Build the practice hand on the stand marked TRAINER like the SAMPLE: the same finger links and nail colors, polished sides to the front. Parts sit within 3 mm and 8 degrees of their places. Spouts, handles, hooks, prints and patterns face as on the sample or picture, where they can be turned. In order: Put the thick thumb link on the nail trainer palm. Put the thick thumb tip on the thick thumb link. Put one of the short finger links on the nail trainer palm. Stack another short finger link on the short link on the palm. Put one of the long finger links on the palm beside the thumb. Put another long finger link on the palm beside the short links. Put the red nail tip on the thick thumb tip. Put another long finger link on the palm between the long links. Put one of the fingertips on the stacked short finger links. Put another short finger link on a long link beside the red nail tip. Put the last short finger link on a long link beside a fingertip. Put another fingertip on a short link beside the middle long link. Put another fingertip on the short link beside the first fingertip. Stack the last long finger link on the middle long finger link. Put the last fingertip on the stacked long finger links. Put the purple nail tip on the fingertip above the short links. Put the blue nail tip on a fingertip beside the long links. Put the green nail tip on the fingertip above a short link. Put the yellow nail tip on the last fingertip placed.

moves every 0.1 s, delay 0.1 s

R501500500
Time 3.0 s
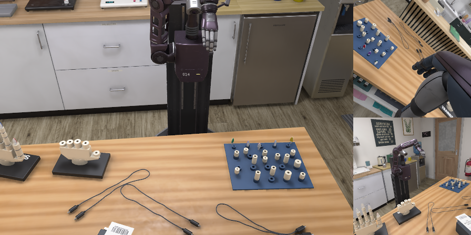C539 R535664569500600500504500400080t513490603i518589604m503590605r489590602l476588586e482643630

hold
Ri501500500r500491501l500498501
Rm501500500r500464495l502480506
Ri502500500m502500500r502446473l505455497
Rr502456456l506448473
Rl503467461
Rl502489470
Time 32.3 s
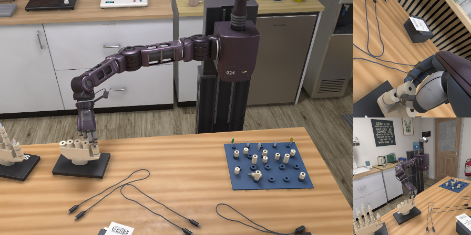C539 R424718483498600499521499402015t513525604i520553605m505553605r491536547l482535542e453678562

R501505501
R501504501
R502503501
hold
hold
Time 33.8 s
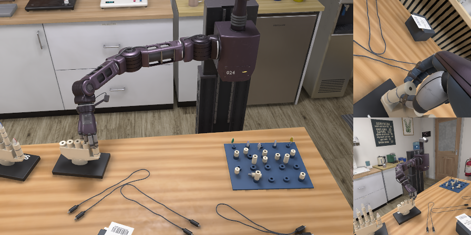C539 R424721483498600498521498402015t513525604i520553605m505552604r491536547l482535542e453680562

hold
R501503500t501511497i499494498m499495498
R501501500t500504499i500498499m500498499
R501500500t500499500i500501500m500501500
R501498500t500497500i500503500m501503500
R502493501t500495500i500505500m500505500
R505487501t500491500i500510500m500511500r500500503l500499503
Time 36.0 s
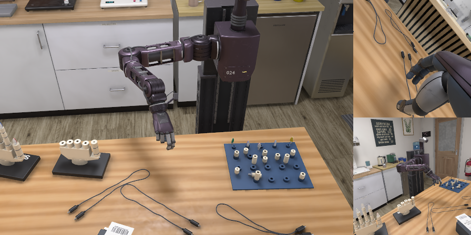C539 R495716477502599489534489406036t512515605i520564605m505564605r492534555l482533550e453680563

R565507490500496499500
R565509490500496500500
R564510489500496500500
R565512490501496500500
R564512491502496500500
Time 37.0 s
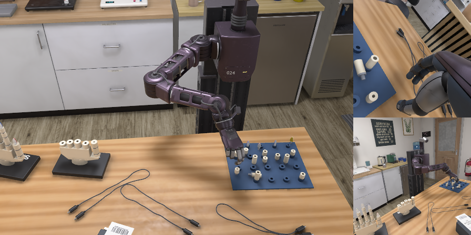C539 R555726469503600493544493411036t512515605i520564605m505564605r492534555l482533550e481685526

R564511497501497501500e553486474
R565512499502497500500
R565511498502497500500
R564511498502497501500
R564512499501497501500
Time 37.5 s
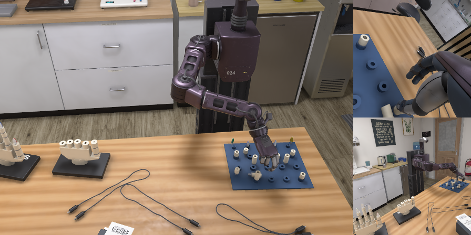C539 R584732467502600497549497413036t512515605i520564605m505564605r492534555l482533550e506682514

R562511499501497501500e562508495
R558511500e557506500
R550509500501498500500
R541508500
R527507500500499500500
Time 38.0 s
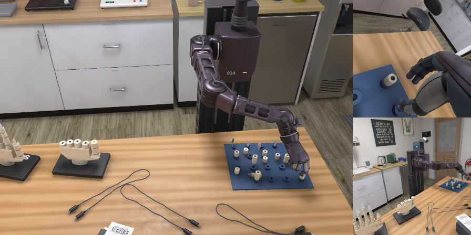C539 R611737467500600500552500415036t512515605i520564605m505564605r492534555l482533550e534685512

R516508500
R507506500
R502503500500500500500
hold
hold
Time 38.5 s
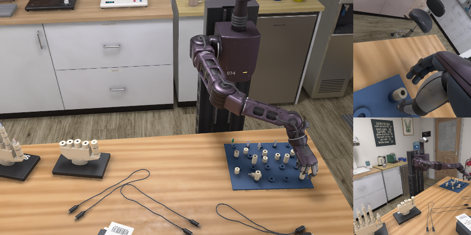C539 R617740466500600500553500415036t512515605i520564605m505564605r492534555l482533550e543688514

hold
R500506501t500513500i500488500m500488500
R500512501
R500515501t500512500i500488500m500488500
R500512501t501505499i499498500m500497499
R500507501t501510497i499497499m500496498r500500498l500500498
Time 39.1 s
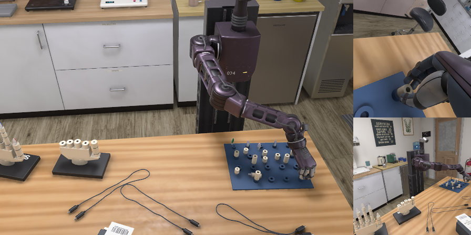C539 R617744466500600500553500415013t512526605i520552605m505552606r492534555l482533550e543690514

Rt502516494i499495498m500494497
Rt501516494i499493497m500493497r500500497l501500498
Rl501500498
Ri499493498m499493497r500500498
R501501500r500500498l500500498
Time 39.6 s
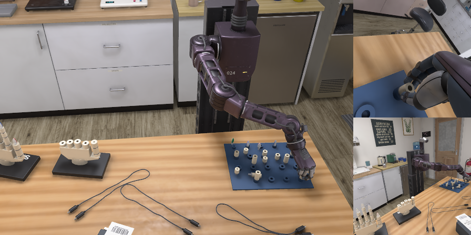C539 R617745466500600500553500415010t513529604i520551604m506551604r492534552l483533547e543691514

R501494500r500500498l500500498
R499487501
R492483502t501512496i499495498m500494498r500500498l500500498
R481484504t501509497m500495498r500500498
R466484506499501500500l500501498
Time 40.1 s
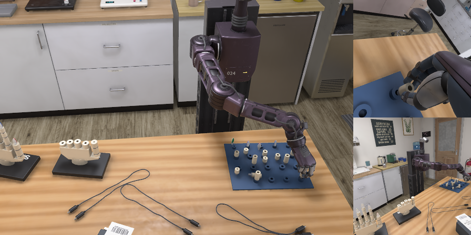C539 R615741466500600500553500415009t512529604i520551605m505551605r492534550l482533545e542689514

R454483507499502499500m500495498r500501498
R446481508499503499500t501511497
R441480509499503499500t501512496m500494498l500501499
R440481509499503500500t501514495i499494498r500501499
R440481509499503500500t501515495i499493498m500493497e441487511
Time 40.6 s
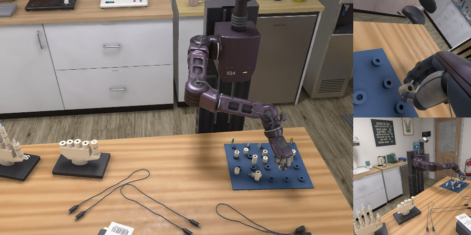C539 R593733469502600498550497413010t512529604i520551605m505551605r492535547l482535543e519685512

R440481509499503500500r499501500e443487515
R440482509499503500500t502514495e443489519
R439482508499504499500e445491524
R439482508498504499500e447492528
R440483508498504499500e450493531
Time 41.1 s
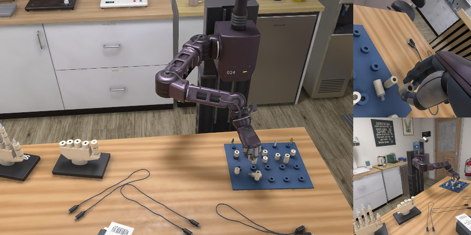C539 R564725473503600495545494411009t512529604i520551605m505551605r491536547l482535543e492680520

R440484508498504500500e453495534
R440483507498505499500e456496537
R440485506497507499500e458497540
R440486505496508499500e463497541
R439487504495510499500
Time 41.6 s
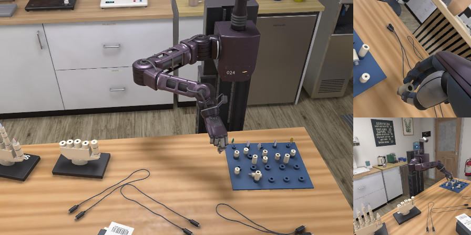C539 R536717476504599490537489408009t512529604i520551605m505551605r491536547l482535543e470678536

R438489504494512498500
R438489503493514498500
R439490504493516499500
R440490505493517499500
R441488507494517500500
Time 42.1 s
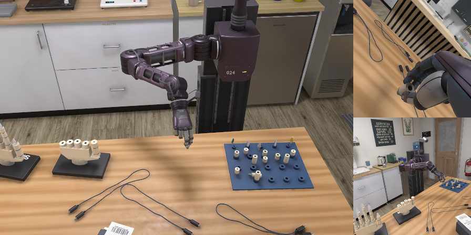C539 R506712477504598479516479404009t512529604i520551605m505551605r491536547l482535543e456679556

R440487508494516500500i498492497
R440486509495516500500
R441486509495515500500
R444485509496514501500
R448486508496512501500
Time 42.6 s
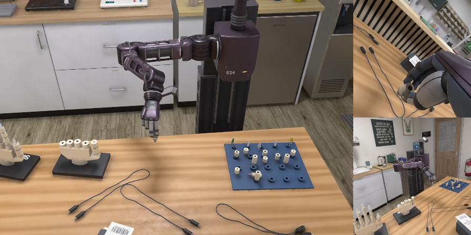C539 R478706480498596470491470405009t512529604i520551605m505551605r491536547l482535543e450680573

R455488507497509501500
R463490505497507501500t502509497i499495498m500495498
R473492503498505501500
R481495502499504501500
R491497501
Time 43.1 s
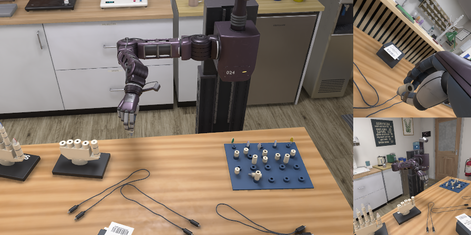C539 R459701483493594467480466408010t512529604i520551605m505551605r491536547l482535543e449680582

hold
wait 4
R502500500
R503500499
hold
hold
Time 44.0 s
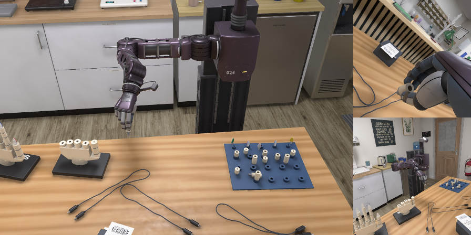C539 R458701483493594467479466408010t513529604i520551605m505551605r491536547l482535543e449680583

hold
B500499500
B500492500
B500480501
Rt500509497 B500471501
B501472501
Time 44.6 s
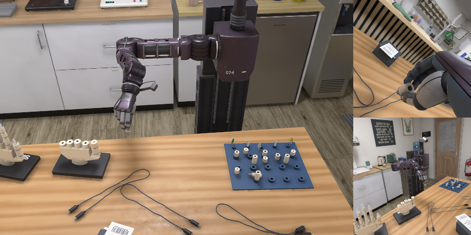C539 R456700482492594467479466408010t513529604i520551605m505551605r491536547l482535543e445680582

B501483500
hold
hold
hold
hold
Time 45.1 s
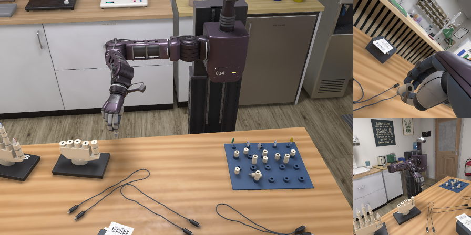C539 R448701481492594467479466408010t512528604i520551604m505551605r491536547l482535543e438680581

R496502500
hold
hold
hold
hold
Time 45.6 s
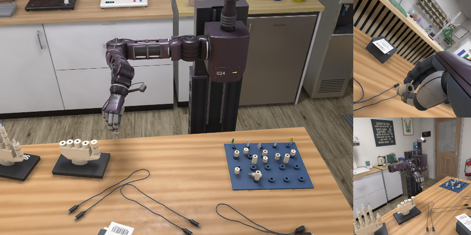C539 R447701481493594467479466408010t512528604i520551604m505551605r491536547l482535543e438680581

hold
R492501501502501500500
R482502502503502499500
R466504502506504499500
R455507502507506498500
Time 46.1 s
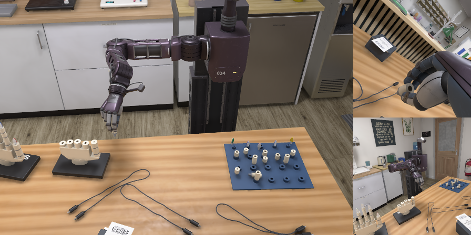C539 R444701481493595469478468408010t512528604i520551604m505551605r491536547l482535543e438680581

R446509502509508497500t502511497i498494498
R442510503510509497500t502513496i498493498m500494498
R440510504511509497500t502514495i498492497m500493497
R440510506512509496500
R444509506510509496500
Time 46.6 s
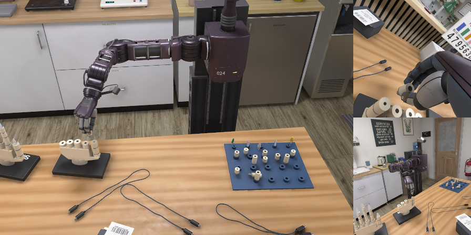C539 R420706483495598484466483408010t512529604i519551605m505551605r491536547l482535543e438679577

R448508506509508497500
R456507505507507498500
R466507504506505498500
R478508503504503499500
R489508502502502500500
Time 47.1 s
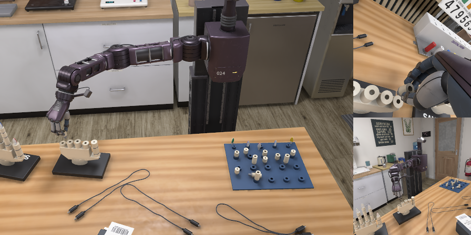C539 R396710486500600498455498411009t512529604i519551604m505551605r491536547l482535543e441679564

R496506502
Rt501509497i500495498m500495498
hold
hold
R502502500502500503500i499495499
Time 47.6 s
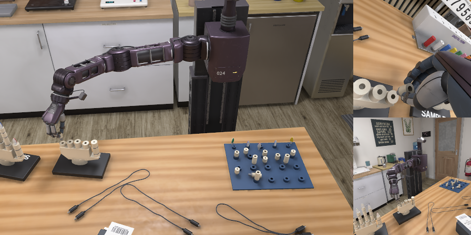C539 R393713487500600499453500412010t512528604i520551604m505551605r491536547l482535543e442679561

R503505501503500505500
R504507501503500505500
R504505501502500504500
R503503501
R502501501
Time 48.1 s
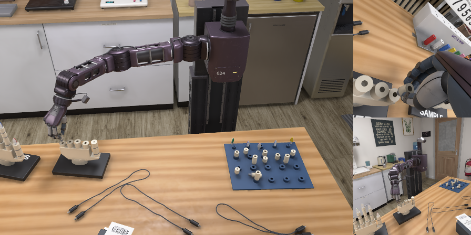C539 R394715487495600503453500412010t512528604i520551605m505551605r491536547l482535543e442679562

R501500501500500501500
hold
hold
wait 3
R502498501
hold
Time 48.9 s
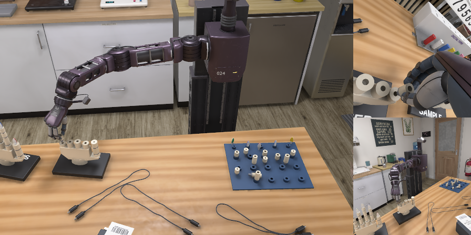C539 R394715487493600503453500412010t512528604i520551605m505551605r491536547l482535543e442680563

hold
hold
R501502501498500499500
R500504501497500498500
R500504501497500498500
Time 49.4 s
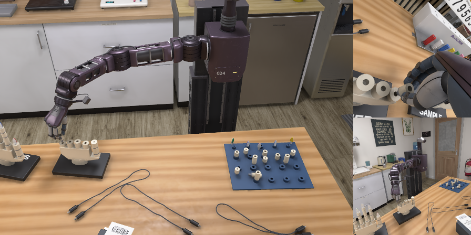C539 R394716487494600502453499412010t512528604i520551605m505551605r491536547l482535543e442680563

R501503501
R502503501
R502504501
R502504500
R501504500
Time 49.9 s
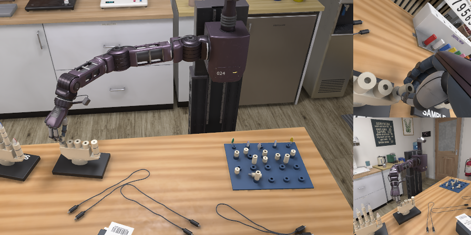C539 R394718487495600500453498412010t512528604i520551605m505551605r491536547l482535543e441680565

hold
hold
hold
R502503501
R502505501
R502506501500500501500
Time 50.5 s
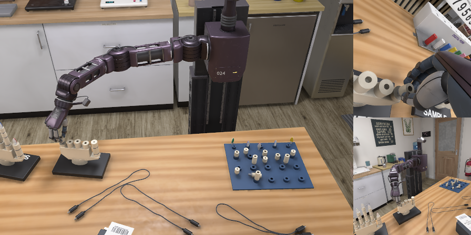C539 R394719487495600500453498412010t512528604i520551605m505551605r491536547l482535543e441680565

R501506500t502511497i499493498
R501505500500500501500t502513496i498493497m500494497
R501505500t503514496i498492497
Rm500493498
R501505501
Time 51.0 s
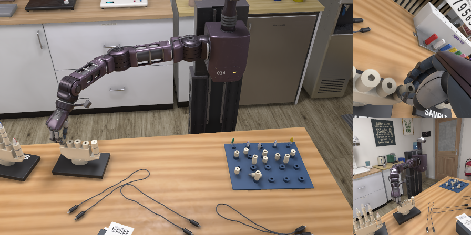C539 R394720487494600499453497412009t512528604i519550604m505551604r491536547l482535543e441681565

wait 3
R501503500t501507498i499496499m500496499
R501501500t501500500i500499500m500499500
R501500500t500498500i500502500m500502500
R501499500t500496500i500504500m500504500
R502493500t500489500i500511500m500511500r500500501l500500501
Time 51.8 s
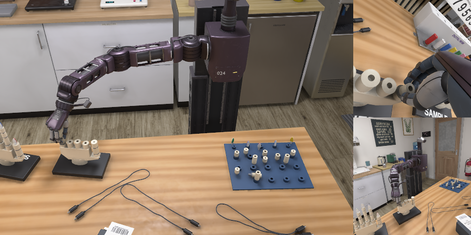C539 R394720487494600500453497412012t512527604i519552605m505552605r491536547l482535543e441681565

R504487499500499501500t501487500i500515500m500513500r500499504l500498504
R514484493500497501500t501491500i500509500m500509500r500499503l500499503
R526486488500494500500i500503500m500503500r500499505l501499505
R539487481500490500500r500499504
R548487476499488500500r500499504l501499503
